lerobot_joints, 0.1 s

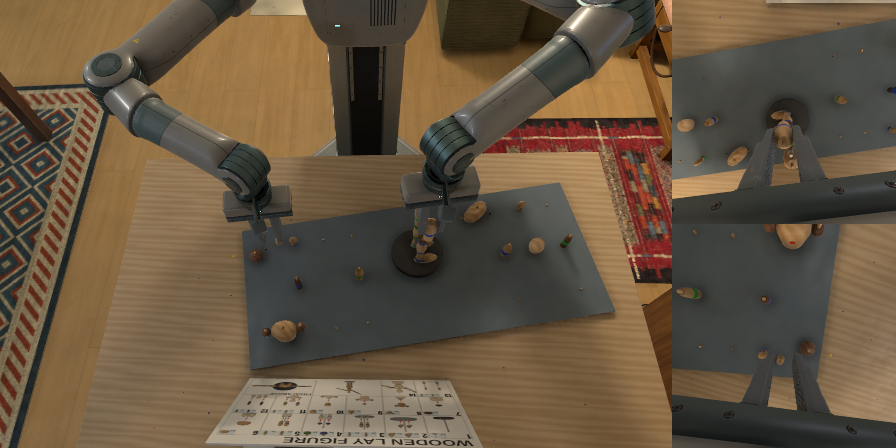R joints 90 39 -92 98 -90 88 -127, 628 -207 115, 0 1 -100, 11 -99 -1, 26. L joints 115 24 -119 91 -67 73 67, 646 131 197, 0 0 -100, 16 -99 0, 26. Torso joints 760. Base. Camera 1128 7 1089, -48 -6 -88, -3 100 -6
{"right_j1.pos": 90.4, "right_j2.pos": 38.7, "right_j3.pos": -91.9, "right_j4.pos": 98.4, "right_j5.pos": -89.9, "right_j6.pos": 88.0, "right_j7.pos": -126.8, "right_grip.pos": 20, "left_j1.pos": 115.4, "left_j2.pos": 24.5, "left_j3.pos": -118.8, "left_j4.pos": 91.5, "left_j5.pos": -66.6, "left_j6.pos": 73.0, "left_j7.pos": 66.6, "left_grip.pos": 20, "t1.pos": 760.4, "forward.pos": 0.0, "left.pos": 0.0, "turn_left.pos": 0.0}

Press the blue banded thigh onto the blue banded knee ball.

{"right_j1.pos": 88.9, "right_j2.pos": 42.6, "right_j3.pos": -94.7, "right_j4.pos": 98.0, "right_j5.pos": -91.8, "right_j6.pos": 84.8, "right_j7.pos": -130.3, "right_grip.pos": 20, "left_j1.pos": 115.5, "left_j2.pos": 23.8, "left_j3.pos": -119.4, "left_j4.pos": 92.3, "left_j5.pos": -66.3, "left_j6.pos": 71.8, "left_j7.pos": 67.7, "left_grip.pos": 0, "t1.pos": 760.9, "forward.pos": 0.0, "left.pos": 0.0, "turn_left.pos": 0.0}
